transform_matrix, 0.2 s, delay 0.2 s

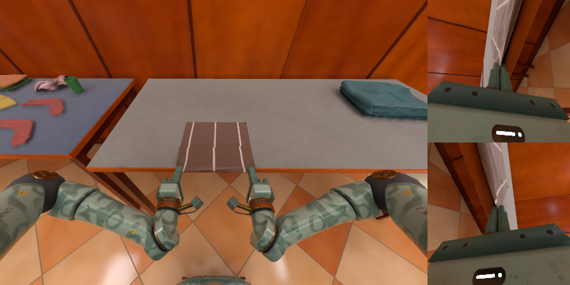R 481 -135 768, 98 -1 -18, 18 0 98, 3. L 484 125 770, 98 -1 -17, -17 -1 -98, 3. Base. Head 0 48. Camera 216 0 1218, 67 0 -74, 0 -100 0
right matrix: 0.012 0.185 0.983 0.481 1.000 -0.004 -0.011 -0.135 0.002 0.983 -0.185 0.768; gripper: 0.003
left matrix: -0.011 -0.174 0.985 0.484 -1.000 -0.006 -0.012 0.125 0.008 -0.985 -0.174 0.770; gripper: 0.003
base: 0.000 0.000 0.000
head: -0.001 0.835

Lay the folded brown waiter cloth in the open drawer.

right matrix: 0.010 0.274 0.962 0.484 1.000 -0.004 -0.009 -0.135 0.002 0.962 -0.274 0.801; gripper: 0.005
left matrix: -0.012 -0.257 0.966 0.486 -1.000 -0.007 -0.014 0.125 0.010 -0.966 -0.257 0.802; gripper: 0.000
